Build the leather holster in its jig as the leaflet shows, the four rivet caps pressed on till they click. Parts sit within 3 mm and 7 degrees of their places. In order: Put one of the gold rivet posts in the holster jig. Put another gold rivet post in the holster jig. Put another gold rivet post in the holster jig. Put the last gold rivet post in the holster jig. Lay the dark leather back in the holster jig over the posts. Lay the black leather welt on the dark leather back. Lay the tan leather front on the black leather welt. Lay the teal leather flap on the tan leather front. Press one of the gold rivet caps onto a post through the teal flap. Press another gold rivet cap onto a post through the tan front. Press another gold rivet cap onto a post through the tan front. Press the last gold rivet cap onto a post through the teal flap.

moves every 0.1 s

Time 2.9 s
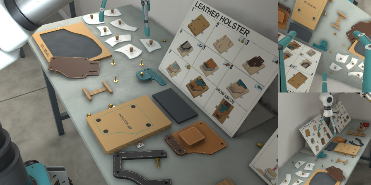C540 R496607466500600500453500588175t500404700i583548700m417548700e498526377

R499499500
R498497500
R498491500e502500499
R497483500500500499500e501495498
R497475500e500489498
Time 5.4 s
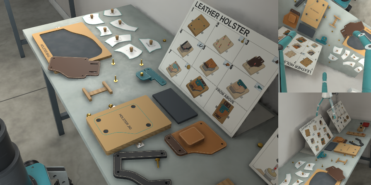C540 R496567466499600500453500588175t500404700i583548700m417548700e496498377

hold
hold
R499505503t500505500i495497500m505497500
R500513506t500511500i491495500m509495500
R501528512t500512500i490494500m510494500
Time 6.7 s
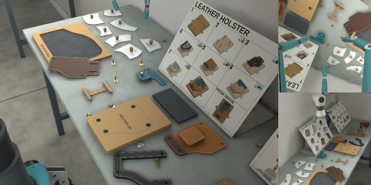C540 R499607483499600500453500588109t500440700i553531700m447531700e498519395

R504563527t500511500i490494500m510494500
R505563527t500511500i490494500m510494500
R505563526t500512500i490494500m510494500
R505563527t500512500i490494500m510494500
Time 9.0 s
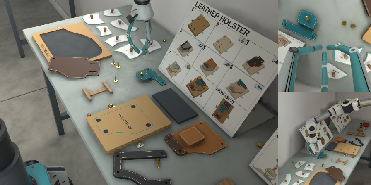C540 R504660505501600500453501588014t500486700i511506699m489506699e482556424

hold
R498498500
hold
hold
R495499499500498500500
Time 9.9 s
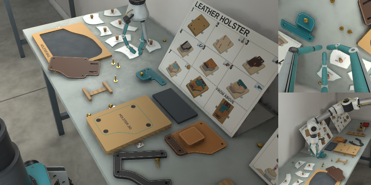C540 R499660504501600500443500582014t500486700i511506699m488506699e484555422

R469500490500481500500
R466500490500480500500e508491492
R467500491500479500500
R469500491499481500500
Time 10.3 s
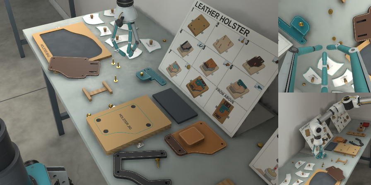C540 R488660500501600500426501567014t500486700i511506699m488506699e487552418

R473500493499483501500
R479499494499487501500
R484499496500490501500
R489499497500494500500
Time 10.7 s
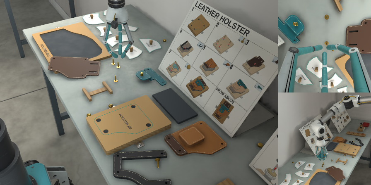C540 R481660498500600500416500555014t500486700i511506699m488506699e488550417

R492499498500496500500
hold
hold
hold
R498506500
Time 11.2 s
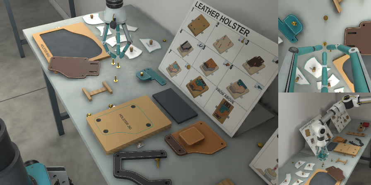C540 R480660498500600500415500553014t500486700i511506699m488506699e488550417

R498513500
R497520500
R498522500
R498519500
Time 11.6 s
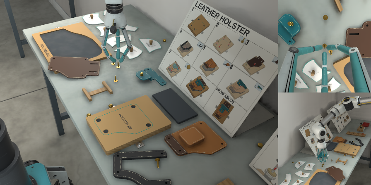C540 R480666498500600500415500553014t500486700i511506699m488506699e487554418

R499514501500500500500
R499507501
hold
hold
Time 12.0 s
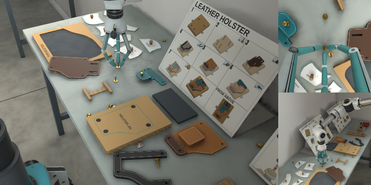C540 R480670498500600500415500553014t500486700i511506699m488506699e486557419

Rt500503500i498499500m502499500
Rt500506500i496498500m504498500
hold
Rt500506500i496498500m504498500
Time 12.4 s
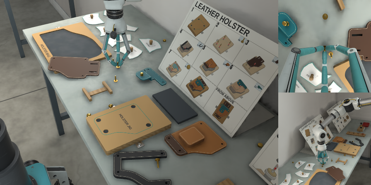C540 R480670498500600500415500553005t500492700i508505699m492505699e486557419

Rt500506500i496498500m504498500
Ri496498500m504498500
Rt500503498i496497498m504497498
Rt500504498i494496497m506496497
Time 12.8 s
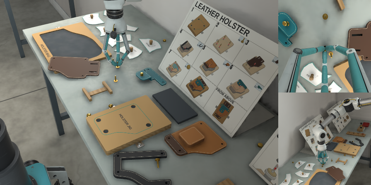C540 R480670498500600500415500553002t500494700i507504700m493504700e486556419

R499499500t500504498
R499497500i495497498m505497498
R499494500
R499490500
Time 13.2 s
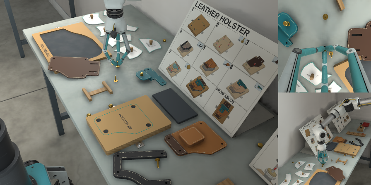C540 R480669498500600500415500553001t500494700i507504700m493504700e486556418

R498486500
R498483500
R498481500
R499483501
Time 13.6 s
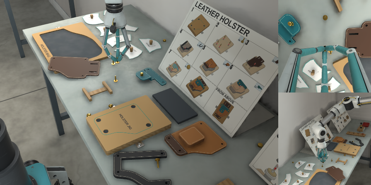C540 R480664498500600500415500553001t500494700i507504700m493504700e487553418

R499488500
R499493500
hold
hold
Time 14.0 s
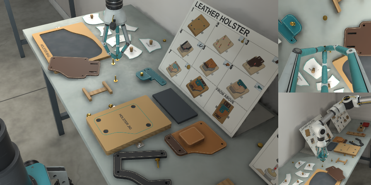C540 R480661498500600500415500553001t500494700i507504700m493504700e488551417

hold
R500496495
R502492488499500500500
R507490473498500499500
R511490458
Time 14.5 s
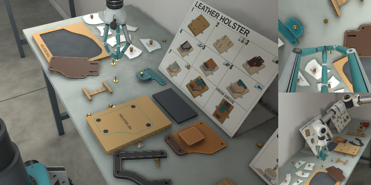C540 R481660494500600499415501553001t500494700i507504700m493504700e490549414

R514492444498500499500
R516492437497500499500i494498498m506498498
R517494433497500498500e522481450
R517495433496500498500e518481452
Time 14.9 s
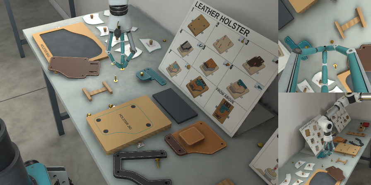C540 R487657474502600497415504553001t500494700i506504700m493504700e498543398

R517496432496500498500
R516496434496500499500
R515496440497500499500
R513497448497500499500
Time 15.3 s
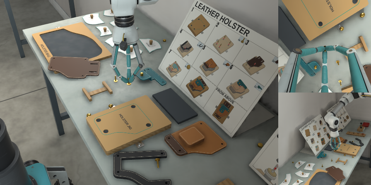C540 R493656451504600494415507552001t500495700i506504700m493504700e503537381

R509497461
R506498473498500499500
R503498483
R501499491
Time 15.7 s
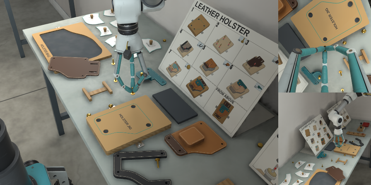C540 R496656440505600492415509552001t500495700i506504700m493504700e504535372

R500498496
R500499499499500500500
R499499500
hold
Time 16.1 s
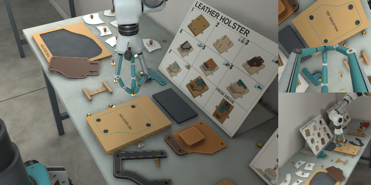C540 R497656438505599491415509552001t500495700i506504700m493504700e505535371

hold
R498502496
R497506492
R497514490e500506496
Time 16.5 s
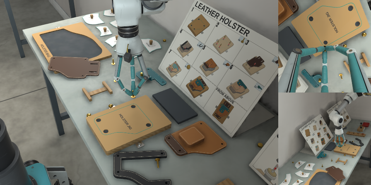C540 R496657437505599491415509552001t500495700i506504700m493504700e505535370

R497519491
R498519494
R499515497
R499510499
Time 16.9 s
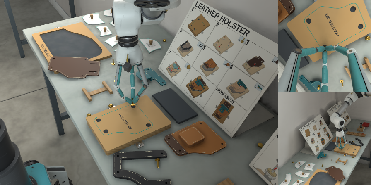C540 R496663435505599491415509552001t500495700i506504700m493504700e505538370

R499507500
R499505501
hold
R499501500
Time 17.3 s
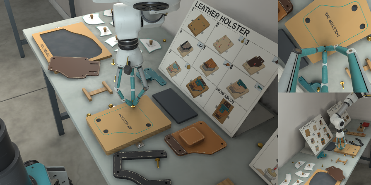C540 R496665435505599491415509552001t500495700i506504700m493504700e504540371

hold
hold
Rt500501500i497499499m503499499
Rt500501500i500500501m501500500
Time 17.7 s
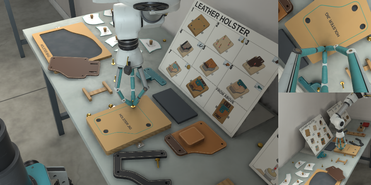C540 R496665435505599491415509552002t500494700i506504700m493504700e504540371

Rt500499500i501501500m499500500
Rt500498500i502501500m499501500
Rt500497500m498501500
Rt500497500i503501500m498502500
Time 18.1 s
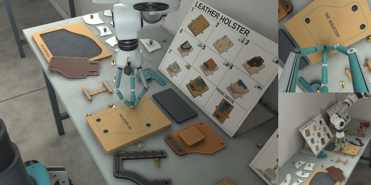C540 R496666434505599491415509552007t500491700i508505700m491506700e504540371

Rt500494500i504502500m496502500
Ri503501500m498501500
Rt500497500
hold
R499495501
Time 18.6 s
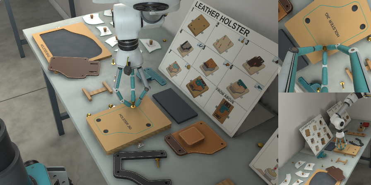C540 R496666434505599491415509552014t500486700i512506700m489507700e504540371

R498489501
R496482509501500500500m499500500
R491476522
R487476538502500501500
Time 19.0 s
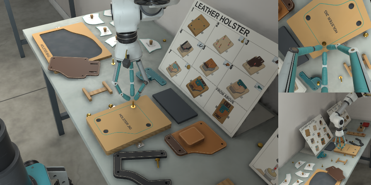C540 R495660439505600492415509552015t500486700i512506700m488507700e504538371

R482482553e496497538
R480490562502500501500e493504547
R479495566502500501500e489509554
R479497567502500501500
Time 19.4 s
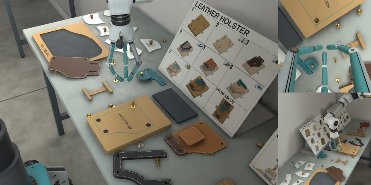C540 R489656459504600494415506552015t500486700i512506700m488507700e502538387

R478498568503500501500
R478500567503500501500
R478499567503500501500
R479500566503500501500
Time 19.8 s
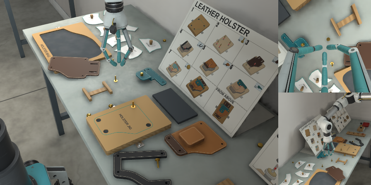C540 R481656482502600496415504552015t500486700i512506700m488507700e496543405

R479502564503500501500
R482504556503500501500
R485506544
R490507530502500500500
